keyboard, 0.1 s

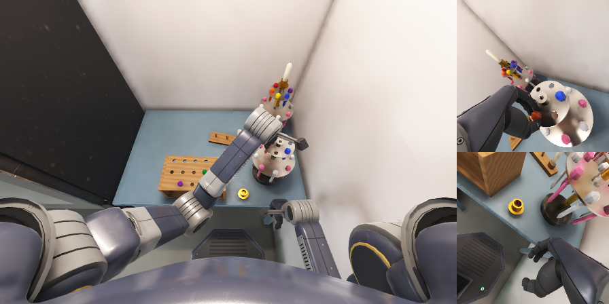R 190 723 113, -1 91 -42, 0 42 91, 41, tips 15 19 124, 24 75 126, 7 74 125, -10 40 66, -22 39 60. L 150 513 348, 0 100 0, -50 0 -87, 13, tips 15 -32 124, 24 -61 125, 6 -61 125, -10 -43 56, -22 -42 51. Base. Head 0 59. Camera 786, 0 86 52, 100 0 0

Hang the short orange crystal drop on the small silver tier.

L> x13 thumb -1 2 0 index -1 0 0 middle 1 -2 0
